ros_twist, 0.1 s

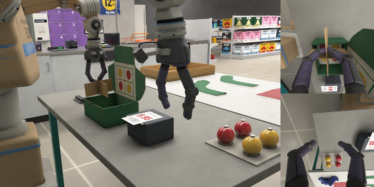R 349 -484 192, 9 1 -100, 0 100 1, 62, tips 0 -40 146, 0 39 146. L 365 141 141, 0 1 -100, 99 11 0, 0, tips 0 6 145, 0 -8 146. Base. Camera 46 -927 358, 43 87 -24, 89 -45 -3

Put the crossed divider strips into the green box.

right_twist: {linear: {x: 0.000, y: 0.000, z: 0.000}, angular: {x: 0.00, y: 0.00, z: 0.00}}
right_gripper: {position: 0.062}
right_thumb: {thumb_x: 0.000, thumb_y: 0.000, thumb_z: 0.000}
right_index: {index_x: 0.000, index_y: 0.000, index_z: 0.000}
left_twist: {linear: {x: 0.035, y: -0.158, z: -0.005}, angular: {x: 0.00, y: 0.00, z: 0.00}}
left_gripper: {position: 0.000}
left_thumb: {thumb_x: 0.000, thumb_y: 0.000, thumb_z: 0.000}
left_index: {index_x: 0.000, index_y: 0.000, index_z: 0.000}
cmd_vel: {linear: {x: 0.000, y: 0.000}, angular: {z: 0.00}}
